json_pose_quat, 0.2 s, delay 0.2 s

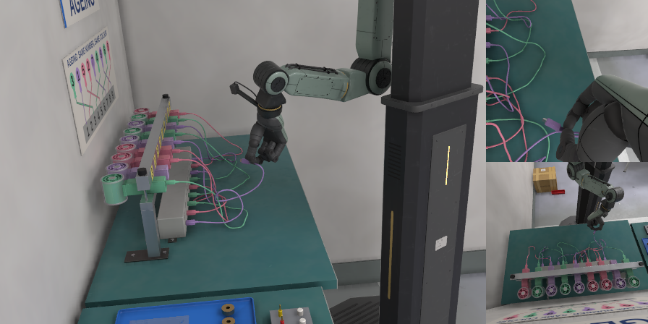R 157 378 152, 2 51 -86, 38 -80 -46, 0, tips 22 47 129, 25 64 131, 8 54 77, -13 52 68. Base. Camera -986 1089 713, 80 -47 -38, -53 -84 -7
{"arm": {"position": [0.157, 0.378, 0.152], "rotation": [0.257, -0.947, -0.183, -0.062], "gripper": 0.000, "thumb": [0.022, 0.047, 0.129], "index": [0.025, 0.064, 0.131], "middle": [0.008, 0.054, 0.077], "ring": [-0.013, 0.052, 0.068]}, "base": [0.000, 0.000, 0.000]}

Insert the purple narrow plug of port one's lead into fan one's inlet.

{"arm": {"position": [0.148, 0.361, 0.123], "rotation": [0.235, -0.908, -0.344, -0.044], "thumb": [0.023, 0.051, 0.127], "index": [0.026, 0.060, 0.129], "middle": [0.008, 0.054, 0.078]}}
